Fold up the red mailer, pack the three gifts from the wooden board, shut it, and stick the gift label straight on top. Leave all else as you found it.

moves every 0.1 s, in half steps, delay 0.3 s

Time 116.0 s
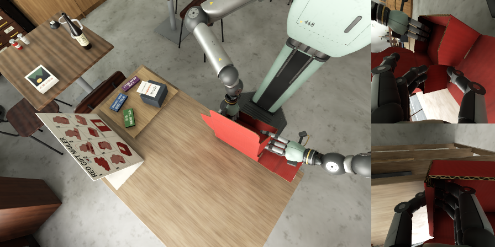C568 R539712341499596472581484443004t500488644i523512643m500510645r477508644e502625422 L575686300432558544552581472039t500538645i523426646m500481647r477481647e698627288

Rt500518491i500492497m500489495r500489495 L420500543487498504500t500497500i500502501r500501500
Rt500515493i500493498m500490496r500490496 L410502549494492500500t500488496i500511503m500507498r500507498
L410502549499490499500t500498500i500502500m500500499r500500499e413522503
L415502550499490499500t500496500i500503499m500499500r500499500e415518507
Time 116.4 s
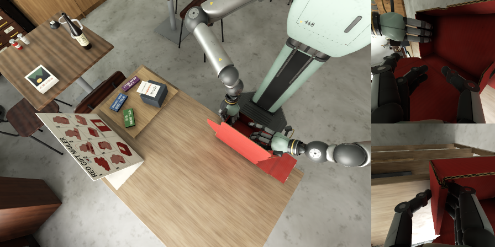C568 R540712341499596473581485443003t500490643i523513644m500511646r477511645e502624421 L561687307430561537543578454026t500526645i523426646m500482647r477482647e689631287

L428500546i500503498e424518512
L438502542500496500500i500508499e434516514
L447502540i500510500e441512513
L454502536i500510500
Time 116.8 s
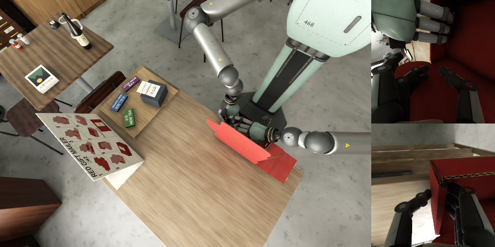C568 R539712341499596473581485443004t500490644i523513644m500511646r477511645e502624421 L542687318428562532547577455020t500521644i523432647m500483646r477483646e671636287

L462502529i500511500
L473500524i500511500
L489498512i500511500
L500498503i500511500
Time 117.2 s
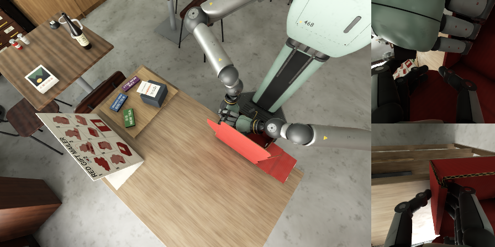C568 R539712341499596473581485443004t500490644i523513644m500511646r477511645e502625421 L530688326428562531547577456020t500520645i523443647m500482646r477483646e658639290

Li500512500
Li500512500
Li500512500
Li500512500
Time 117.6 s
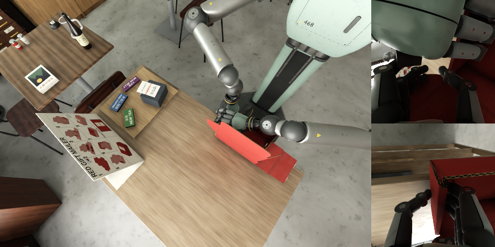C568 R539712341499596473581485443004t500490644i523513644m500511646r477511645e502625421 L527688328428562531547577456020t500520645i523455647m500482646r477483646e654640292

L503498503i500512500
L506496503i500512500
Lt500495498i500502499m500502499r500502499
Lt500485495i500504498m500508498r500508498
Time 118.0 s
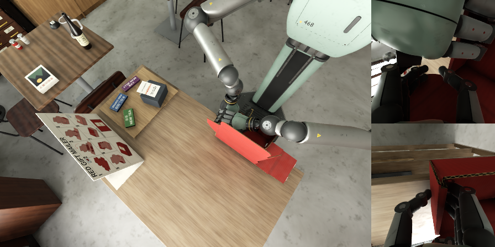C568 R539712341499596473581485443004t500490644i523513644m500511646r477511645e502625421 L527688328428562531547577456020t500520645i523470647m500482646r477483646e654640292

Lt500500501i500502500m500499500r500499500
Li500503501
Rt500511496i500494498m500491497r500492497 L501504501i500503501
Rt500509497i500495498m500493497r500493497 L503512500t500504501i500503500m500498501
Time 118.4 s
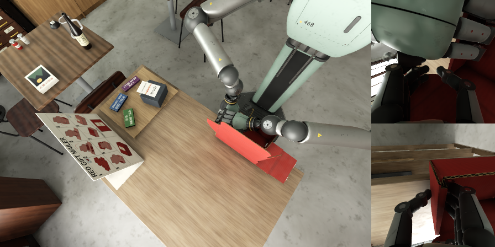C568 R539712341499596473581485443004t500490644i523513644m500511646r477511645e502625421 L528688329428562531547577456009t500513642i523478646m500486645r477486645e654640292

Rt500507497i500496498r500494498 L507520499
Rt500507497i500497499m500494497r500495498 L506522497
Rt500506497m500495497r500496498 L506522497
Ri500498499m500495498 L506522500
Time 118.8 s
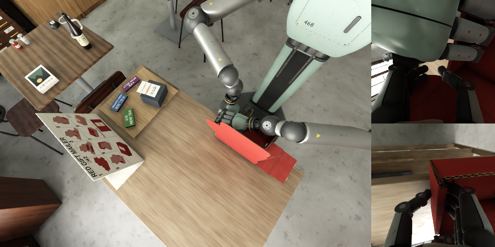C568 R539712341499596473581485443005t500489644i523513644m500511646r477511645e502625421 L528690328428562531547577456019t500519645i523481647m500482646r477482646e654640292

Rm500496498r500496498 L506524500
Rt500507498i500498500 L506522500t500507503
L504520502t500511504
Rr500497499 Lt500515505
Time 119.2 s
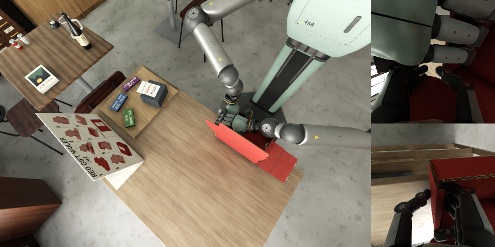C568 R539712341499596473581485443006t500488645i523513644m500511646r477511645e502625421 L529694328428562531547577456013t500512642i523481646m500482647r477482646e655642293

Rr500496499 Lt500518506
Lt500521507
Lt500523507
Lt500525507
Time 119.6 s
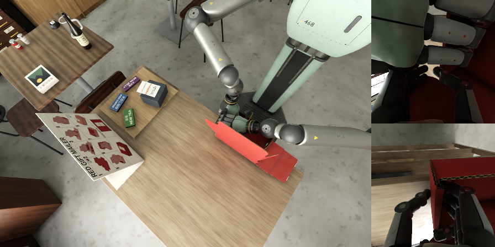C568 R540712341499596473581485443006t500488645i523513645m500511646r477511645e502625421 L529695328427561531546577456009t500509641i523482646m500482647r477482646e656643293

Lt500527507
R500494497 Lt500528507
Lt500529507
Lt500530506
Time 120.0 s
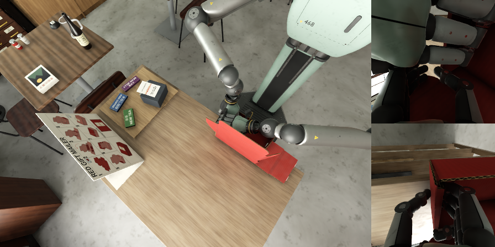C568 R540712341499596473581485443006t500488645i523513645m500511646r477510646e502625421 L529695328427561531546577456011t500511641i523482646m500482647r477482646e656643293

Rt500509496i500496499m500495499 Lt500531506
Rt500511495i500496498r500495498 Lt500532506
Rt500508497i500497499m500496499r500496499 L504522499t500535505i500499500m500498500r500498500
Rt500502499i500499499m500499499r500499499 L504512502t500540504i500495500m500495500r500495500
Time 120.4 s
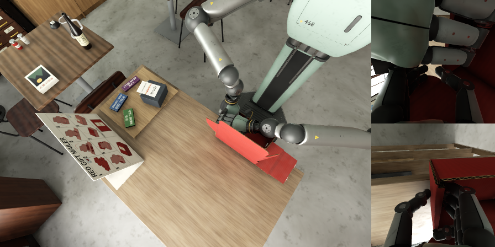C568 R540712341499596473581485443006t500488645i523513645m500511646r477510646e502625421 L529694328427561531546577456014t500513642i523482646m500482647r477482646e655642293

Rt500499500i500501500m500501499r500501500 L504502502499502499500t500544502i500492500m500492500r500492500
Rt500499500i500501500 L508492500499504499500t500546499i500489500m500489500r500489500
Rt500499500i500501500m500501500r500501500 L519486491500504497500t500544497i500488500m500488500r500488500
Rt500498500i500501500 L542484475500504497500t500538496i500490500m500490500r500490500
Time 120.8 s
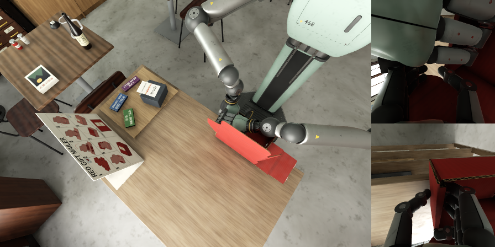C568 R540712340499596473581484443007t500487645i523513645m500512646r477511646e502625421 L528692328427561531546577456024t500522644i523479646m500479647r477479646e655642293

Rt500496500i500503500m500503500r500502500 L565486455t500522498e558476477
R504494504501500501500t500491500i500508501m500507500r500507500 L576476444t500487501
R504488504t500489499i500512501m500510500r500511500 L588484439500502500500t500476502
R504472502503502506500t500487499i500514501m500512500r500513500 L592490444500504500500t500477501m500499500
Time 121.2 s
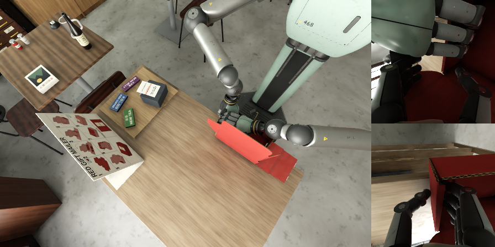C568 R539711340499596472581484443010t500486645i523515645m500514646r477513646e502624421 L534689325429562533546576455077t500561644i523467646m500467647r477467646e659639291

R501458501505504509500t500487500i500515501m500513501r500513501 L595490449501506501500
R503444500507506510500t500489500i500512500m500511500r500511500e499448455 L600488455501508501500t500492500
R506438500507508510500i500507500m500507500r500507500e501422445 L601488462501510501500t500496500
R507438493508506509500m500503500e509416438 L602488464503510500500
